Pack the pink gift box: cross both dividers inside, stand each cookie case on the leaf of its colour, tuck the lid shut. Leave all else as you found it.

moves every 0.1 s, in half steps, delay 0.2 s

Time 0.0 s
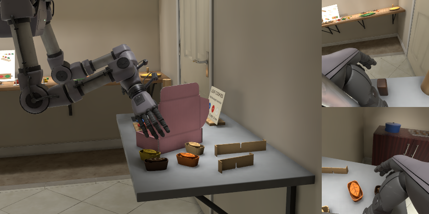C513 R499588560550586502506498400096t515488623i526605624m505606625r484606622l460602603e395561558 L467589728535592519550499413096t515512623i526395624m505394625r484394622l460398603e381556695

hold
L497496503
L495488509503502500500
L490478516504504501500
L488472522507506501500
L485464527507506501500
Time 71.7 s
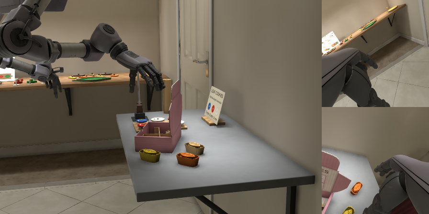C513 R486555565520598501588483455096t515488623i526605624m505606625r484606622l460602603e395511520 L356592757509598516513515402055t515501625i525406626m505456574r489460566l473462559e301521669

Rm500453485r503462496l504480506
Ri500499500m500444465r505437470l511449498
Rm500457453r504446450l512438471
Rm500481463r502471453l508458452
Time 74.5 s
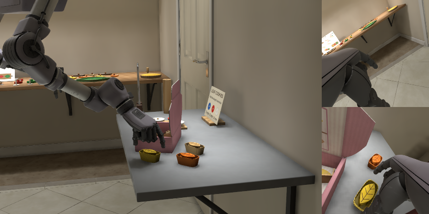C513 R486606564508598515589500453062t515494624i525599625m505543575r489540566l473538560e400521529 L356592757509598516513515402055t515501625i525406626m505456574r489460566l473462559e301521670

R500512500
hold
hold
hold
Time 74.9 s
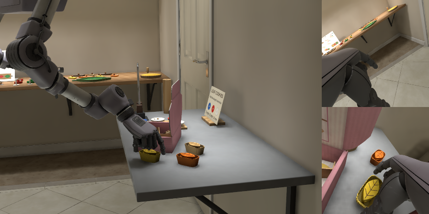C513 R486611564508598515588500453062t515494624i525599625m505543575r489540566l473538560e401522530 L356592757509598516513515402055t515501625i525406626m505456574r489460566l473462559e301521670

hold
Rt500502500i500497500
Rt500506500i500494500
hold
Rt500505500i500494500
Rt500505500i500494500
Rt500504501i500496501m500500499l500500499
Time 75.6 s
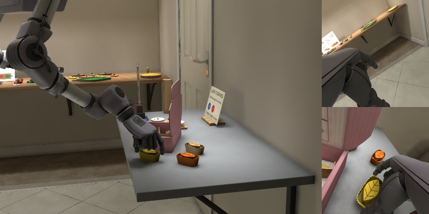C513 R486611564508598515588500453054t515500624i525593625m505543575r489540566l473538560e401522530 L356592757509598516513515402055t515501625i525406626m505456574r489460566l473462559e301521670

Rt500506501i500496501m500500497r500500497l500500498
Rt500507501i499494501l500500497
Rm500500497r500500497
R500488500m500500497r500500497l500500498
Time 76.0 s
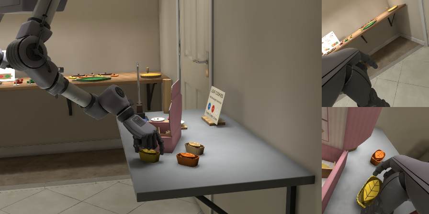C513 R486611564508598515588500453052t515501625i525592626m505543572r489540564l473538558e401522530 L356592757509598516513515402055t515501625i525406626m505456574r489460566l473462559e301521670

R500474500
R500458500
R499450499t501506500m500500498r500501499l500501499
R500450500
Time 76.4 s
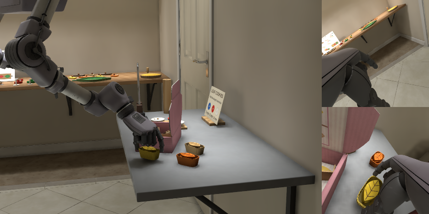C513 R486606564508598515588500453052t514501625i525591626m505543570r489540561l473538556e400521528 L356592757509598516513515402055t515501625i525406626m505456574r489460566l473462559e301521670

R500458500
R500476500
hold
hold
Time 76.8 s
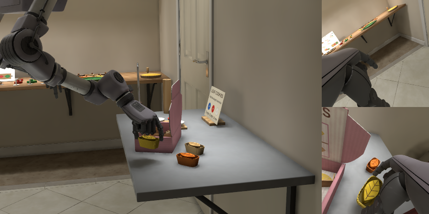C513 R486597564508599515588500453051t515501624i525592626m505544568r488541561l473538555e399517524 L356592757509598516513515402055t515501625i525406626m505456574r489460566l473462559e301521670

R501500501
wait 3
R501500501
hold
hold
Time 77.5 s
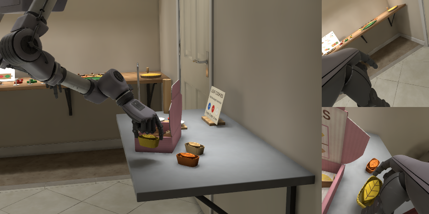C513 R486597564508598515588500453051t515501624i525592626m505544568r488541561l473538555e399517524 L356592757509598516513515402055t515501625i525406626m505456574r489460566l473462559e301521670

hold
Rt502505501l500500499 B501499499
B502497497
B502497495
hold
R499500499
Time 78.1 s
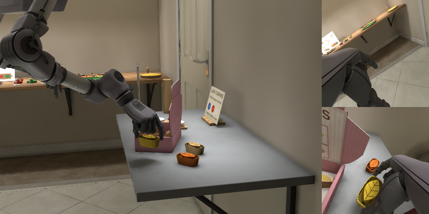C513 R487597564508598515588500453052t516501625i525591626m505544568r488541561l473538555e400517524 L358592757509598516513515402055t515501625i525406626m505456574r489460566l473462559e302521670

hold
hold
hold
hold
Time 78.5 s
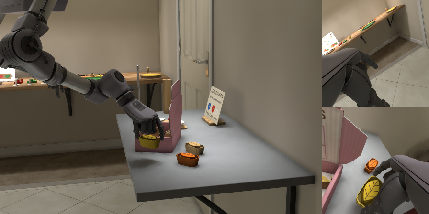C513 R487597563508598515588500453052t516501625i525591626m505544568r488541561l473538555e400517524 L358592757509598516512515402055t515501625i525406626m505456574r489460566l473462559e302521670

R490486513499512499500
R484472529496526499500
R489464558496542496500
R503464581496552493500
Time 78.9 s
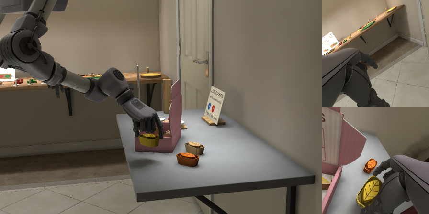C513 R485594565510599513583499445052t516501625i525591626m505544568r488541561l473538555e396520529 L358592757509598516512515402055t515501625i525406626m505456574r489460566l473462559e302521670

R518470597498558496500
R531480604503562500500t500506500
R542496598506562503500
R547510584504556504500
